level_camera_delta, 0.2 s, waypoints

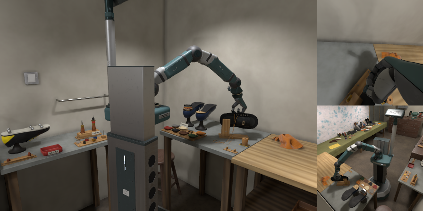R 540 340 1376, -35 92 16, 93 36 -6, 0, tips 18 37 105, 20 50 107, 7 44 71. Base. Camera 495, 0 19 98, 100 0 0

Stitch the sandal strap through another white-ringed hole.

R502497508500500500500t500504499i500497499m500500498 B500500500
